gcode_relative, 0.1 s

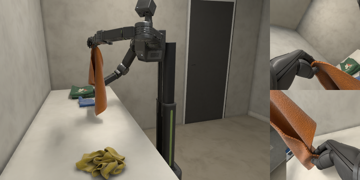R 447 -26 988, -45 86 -22, 89 46 0, 0, tips 12 38 102, 17 50 105, 2 49 104, -11 44 102, -23 46 92. L 490 57 1349, 24 -65 -72, -13 72 -69, 0, tips 15 -40 102, 18 -52 106, 5 -47 105, -10 -42 102, -23 -44 92. Base. Camera 587 1440 1372, -27 -93 -24, -96 28 -2

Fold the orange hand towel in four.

T1 G91 G1 X-1.2 Y-6.0 Z7.1 A-1.4 B-0.6 C-0.3 S0.0
T2 G91 G1 X-2.0 Y4.6 Z-1.6 A0.5 B0.7 C2.9 S0.0
